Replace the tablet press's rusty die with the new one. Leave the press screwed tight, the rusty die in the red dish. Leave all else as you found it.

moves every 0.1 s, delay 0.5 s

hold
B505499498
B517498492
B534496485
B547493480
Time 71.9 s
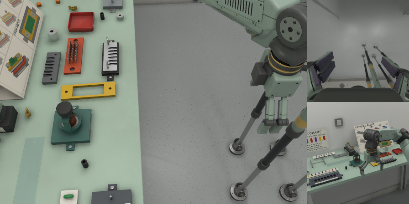C555 R565640343500600500498500600120e527607421

B553492477
B551492478
B543494481
B527497488
hold
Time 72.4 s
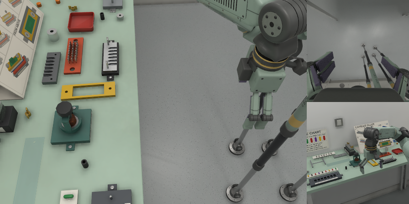C555 R551640348500600500502500600120e516607427

hold
hold
hold
hold
hold
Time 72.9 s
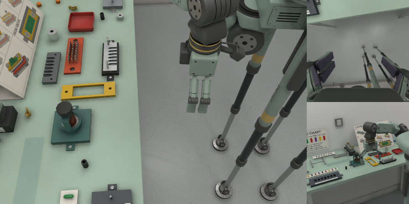C555 R529640357501600499508501600120e498607437

R491501500500515500460
R479503501500531500460e504497510
R469504502500545500460e504499513
R465505501500553500462e500505510
R462505501500558500500e502502511
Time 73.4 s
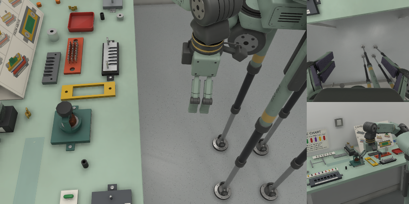C555 R530640357500600500509500600120e499607437

R462505501500557501500e500503508
R462505502500557501500e503499508
R463505501500557501500e501501506
R462505501500558501500e499504503
R462505501500558501500e499503502
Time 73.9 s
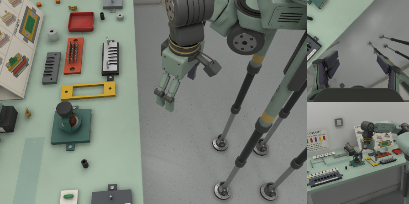C555 R513643357501600500583499556088e500607443

R461506501500559501500e498503501
R462505501500558501500e499501499
R462505501500559501500e497504497
R463505501500558501500e497503496
R462506501500559501500e500498495
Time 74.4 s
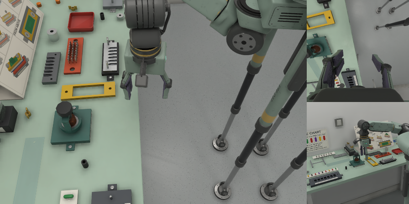C555 R495645358501600500595500468079e500608445

R463505501500557501500e497503493
R463505501500557501500e496504492
R461506501500559501500e498499490
R462505501500558501500e497500489
R463504501500557501500e494506487
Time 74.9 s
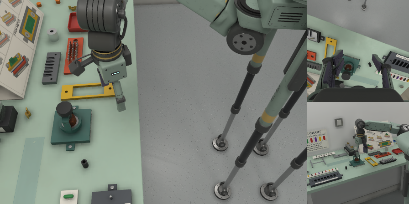C555 R476648359501600500519500402079e499609443

R463507501500558501500e495505486
R464509502500558501500e497501485
R470513501500554501500
R478518501500547501500
R489520500500529501500
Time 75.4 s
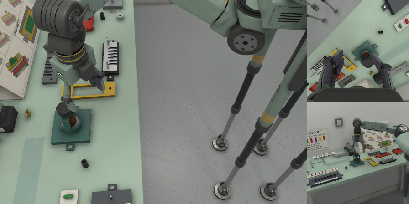C555 R456650360501600500426500433079e497611437

R496517500500512501500
R500511500
hold
hold
hold
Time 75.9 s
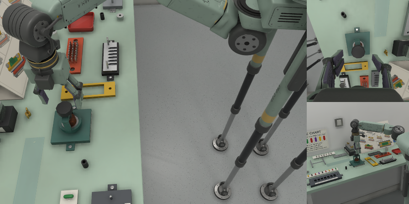C555 R443659360500600500401500512079e495612432

hold
R501502498500500500460
R502504497500500500460
R502505496500500500460
R501504497500500500460
R501502498500500500460
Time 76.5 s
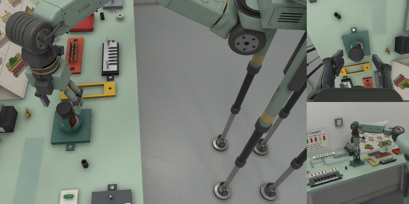C555 R443661360500600500401500513079e495613433

R501501499500496500460
R500500499500476500460
R500500500500454500460
R500500500500443499490
R500500500500440499490
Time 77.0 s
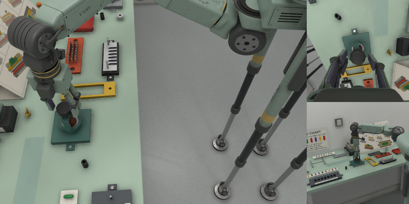C555 R443663359500600500401500513049e495614432

R500500500500438500490
R500500500500439500500
R500500500500440500500
R500500500500441500500
R500500500500439499500
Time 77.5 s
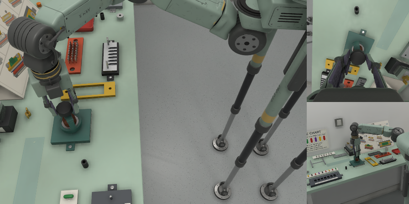C555 R443663359500600500418500443042e493617433

R500500500500440499500
R500500500500440500500
R500500500500439500500
R500500500500440500500
R500500500500439500500
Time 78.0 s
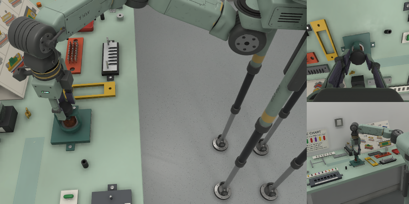C555 R443662359500600500521500402042e491622433

R500500500500439500500
R500500500500439500500e500498500
R500500500500439499500
R500500500500439499500
R500500500500439499500
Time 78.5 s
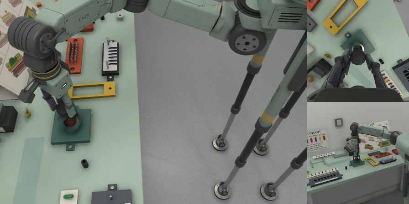C555 R443662359500600500596500472042e490625432

R500500500501440499500e501498499
R500500500501441499500e502493498
R500500500501439500500
R500500500501439499500
R500500500501440499500
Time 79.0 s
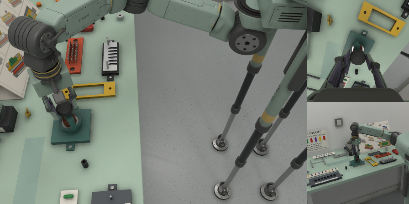C555 R443662359500600500570501571042e490626433

R500500500501440500500
R500500500500444500500
R500500500500464500500
R500501500500485500500
hold
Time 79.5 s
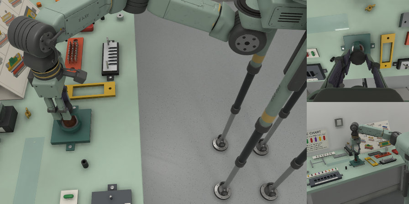C555 R443662359500600500471500596042e490626432

hold
R500501500500524500514
R500501500500549500500
R500500500500562500500
R500499500500563500500
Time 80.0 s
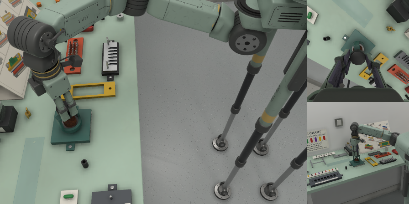C555 R443662359500600500434500575042e489627432

R500499500500563500500
R500500500500562500500
R500500500500562500500
R500500500500563501500
R500500500500561501500
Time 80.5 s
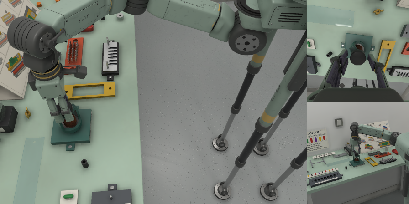C555 R443662359500600500516500599056e490625432

R500500500500563500500
R500500500500563500500
R500500500500562500500
R501500500500562500500
R500499500500562501500
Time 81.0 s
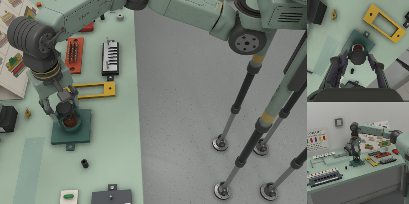C555 R443662359499600500591500541056e491621433

R500500500500563501500
R500500500500562501500
R500500500499563500500e501497501
R500500500500562500500e501500501
R500500500500563500500
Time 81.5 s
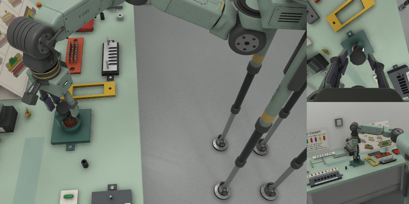C555 R443662359500600500577500437056e493617432

R500500500500562500500e499502500
R500499500500563501500
R499501500500562500460e500500500
R500500500500562500460e499502500
R500500500500554500460
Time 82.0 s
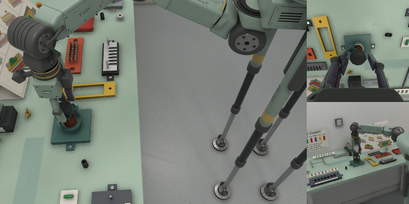C555 R443662359500600500467500405056e495614432

R500500500500513500460
R500500501500467500460
R500500501500442500490
R500500501500437500490
R500500500500437500490
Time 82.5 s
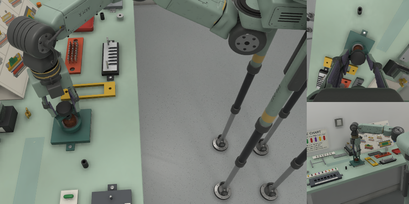C555 R443662359500600500404500473043e494614432

R500500500500436500500
R500500500500436500500
R499499500500436500500
R499500500500438500500
R499500500500437500500
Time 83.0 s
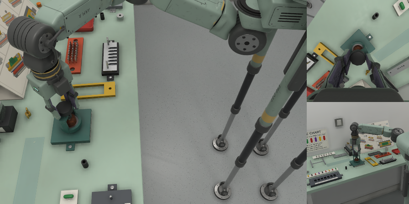C555 R443662359500600500457500410043e493618433

R500500500500437500500
R500500500500437500500
R500500499500437500500
R500500499500436500500
R500500499500437500500
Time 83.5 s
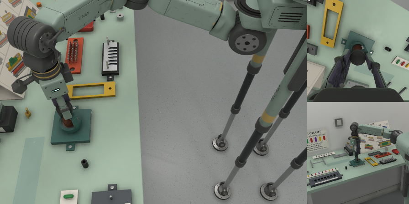C555 R443662359500600500572500430043e491623433

R500500499500437499500e500501499
R500500499500436499500
R500500499500437499500e500498498
R500500500500436499500e502494500
R501500500501436499500
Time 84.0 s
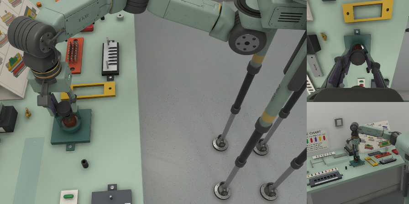C555 R443662359499600500594500534043e490626432

R501500500501436499500
R501500500501437499500
R501500500501436499500
R501500500501441500500
R501500500501462500500
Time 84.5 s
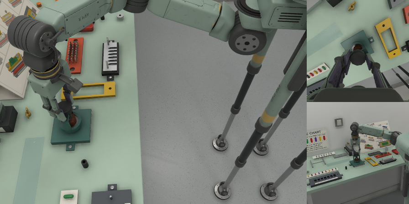C555 R443662359499600500521500598043e490625433

hold
R501500500501497500500
hold
hold
R501500501500523500513
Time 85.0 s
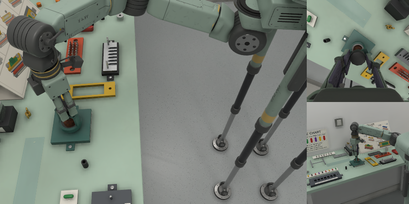C555 R443662359500600500429500570043e490627432

R501500501500546500500
R500500500501558500500
R500500500501558500500
R500500500500558501500
R500499501500558501500
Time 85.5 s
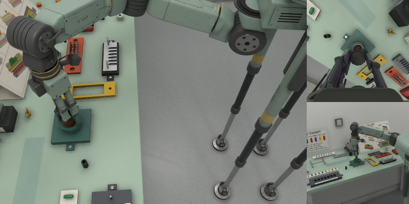C555 R443662359500600500436500577044e490627432

R500500500500558500500
R500500500500557500500
R500500500500558500500
R500500500500558501500
R500500500500557501500
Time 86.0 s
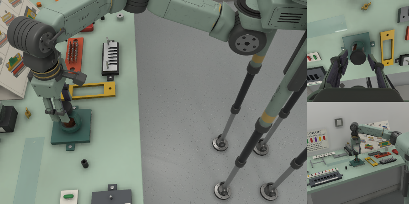C555 R443662359500600500533500594056e491624432

R500500500500557500500
R500500500499558500500
R500500500500558500500
R500499500500557501500
R500500500500558501500
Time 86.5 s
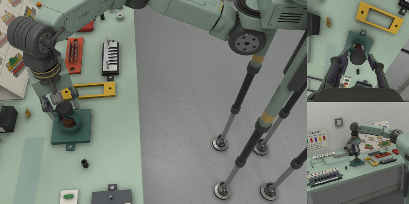C555 R443662359500600501598500521056e492620432

R500500500500557500500
R500500500500559500500e502496500
R500499500500558500500e500500501
R500500500500558501500
R500501500500559501500e500500500
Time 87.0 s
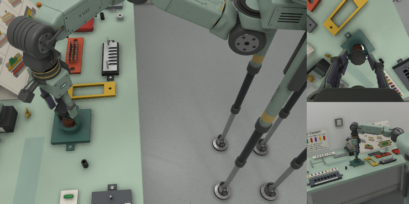C555 R443662359500600500569501427056e494615432

R500500500500559500460e499502500
R500500500499559500460
R500500500500550500460e499503500
R500500500500511500460
R500500500500466500460
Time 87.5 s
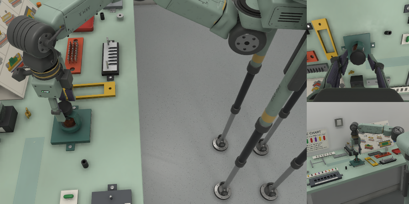C555 R443662359499600500473500404056e495614432

R500500501500442500490
R500500501500438500490
R500500500500436500490
R499500500500437500500
R499500500500436500500
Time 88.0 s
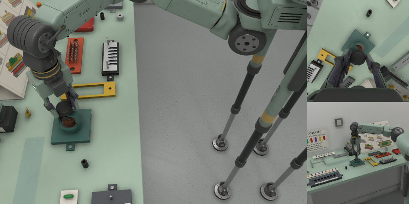C555 R443662359500600500438500421043e494616433

R499500500500437500500
R499500500500437500500
R499500500500436500500
R500500499500437500500
R500500499500437500500
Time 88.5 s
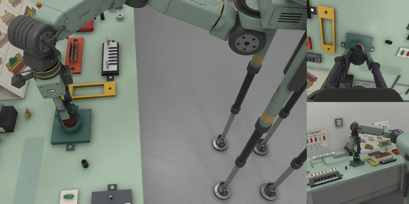C555 R444662359500600500553500415042e492621433

R500500499500437500500
R500500499500436500500
R500500499500436499500e500500499
R500500499500437499500
R500500499500437499500e502494500
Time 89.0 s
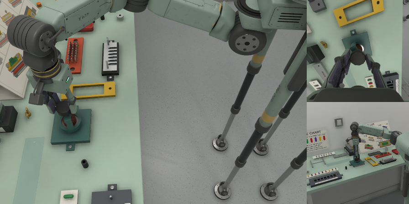C555 R443662359500600500600500499042e490625432

R501500499501437499500
R501500499501438500500
R501500500501436500500
R501500500501437499500
R501500500501441499500
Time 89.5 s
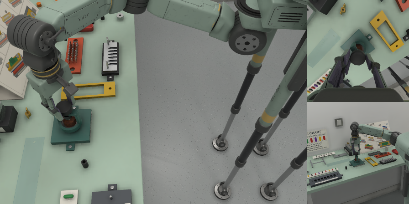C555 R443661359500600500543500590042e490625432

R501500500501461499500
hold
R501500500500497500500
hold
hold
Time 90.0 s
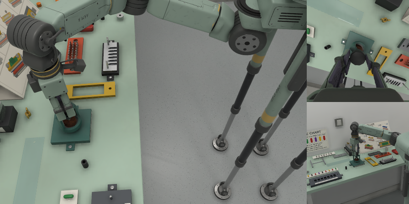C555 R443661359500600500433500574042e490627432

R501500500500526500513
R501500500500550500500
R500500501500564500500
R500500501500563500500
R500500501500563500500
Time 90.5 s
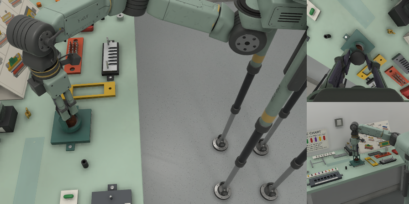C555 R443661359500600500430500571043e489627432

R500500500500562500500
R500500500500563500500
R500500500500562500500
R500500500500564500500
R500500500500563500500
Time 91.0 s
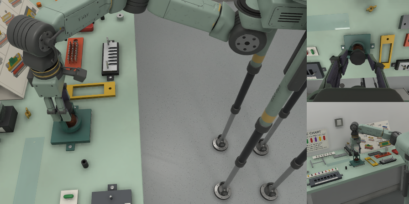C555 R443661359500600500532500595056e490624432

R500500500500563501500
R500500500500563501500
R500500500500563500500
R500499500500563500500e506487499
R500500500500563500500
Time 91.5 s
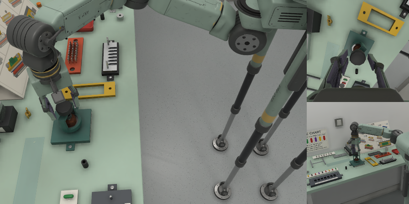C555 R443661359500600500597500523056e492620432

R500499500500563501500e503493500
R500500500500563501500e500500501
R500501500500562500460
R500501500500564500460e500500500
R500499500500555500460e499502501
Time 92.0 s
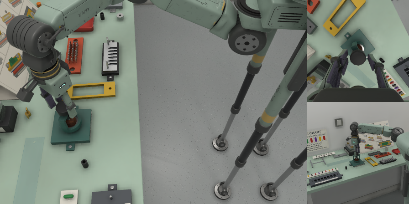C555 R443661359500600500554500416056e494614432

R500500500500514500460
R500500500500468500460
R500500500500443500490
R500500500500436500490
R500500500500437500490
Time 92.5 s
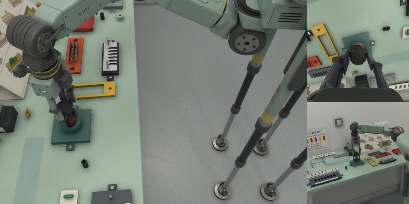C555 R443661359500600500458500409043e494614432

R500500500500438500500
R500500500500437500500e499504501
R500500500500438499500
R500500500500436499500
R500500500500437499500
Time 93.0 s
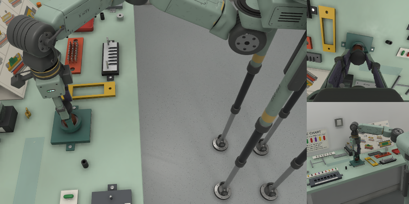C555 R443661359500600500544500410043e492619433

R500500499500438499500
R500500499500436499500
R500500500500437499500
R500500500500437499500
R500500500501437499500
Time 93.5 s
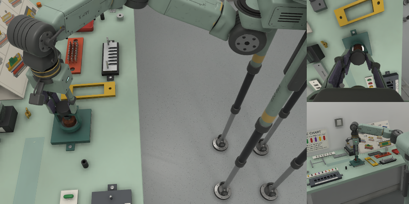C555 R443661359499600500599501511043e491622433

R500500500501437499500e499502497
R501500500501437499500
R501500500501437499500
R500500500501438500500
R500500500500442500500
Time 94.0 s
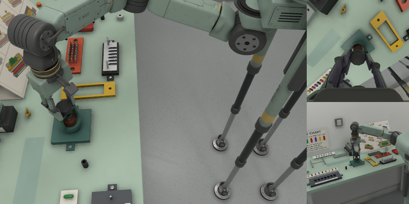C555 R443661359499600500543501590043e490625432

R500498500500462500500
R500496500501485500500
hold
R500498500500500500500
hold
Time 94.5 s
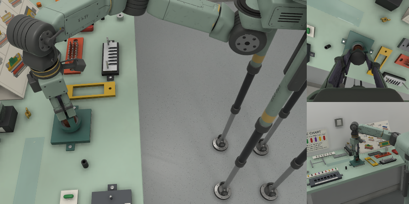C555 R443661359500600500433500575043e489627432

hold
R500490500
R501480500
R501471500500503500500
R502466500500507500500
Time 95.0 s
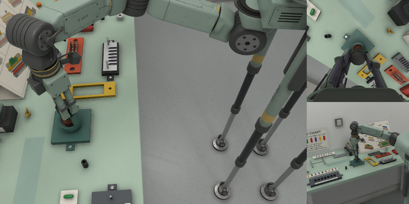C555 R443660359500600500429500571043e489627431

R512466501500511500500
R524471503500513501500
R536488505500514500500
R542507506500514500500
R542523505500514499500
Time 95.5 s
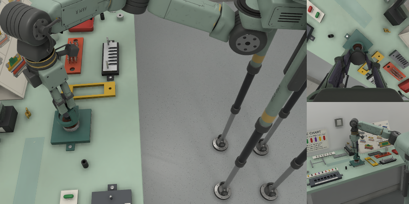C555 R444650359500600500432500574043e491622428

R540530505500514499500
R531535504500513499500
R522538503500512499500
R511533501500509499500
R505526501500506499500
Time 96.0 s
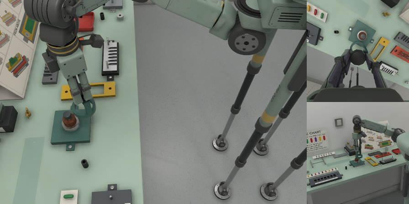C555 R463649361499600500454499589042e493619439

R501517500500503499500
R500512500
R500507500
hold
hold
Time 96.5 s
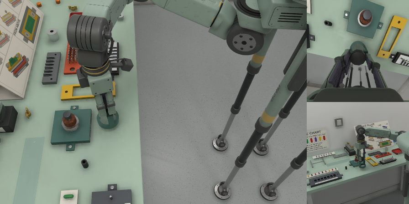C555 R471664362500600500469500595043e493626446

R500500500500500500500
hold
R500500500500500500513
hold
hold
hold
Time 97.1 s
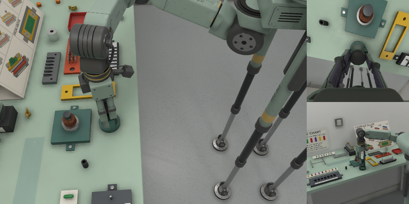C555 R471668362500600500470500595043e493628447

hold
hold
R500496500500501500500
R500487500500502500500
R490481498500506500500
R472481496500513500500
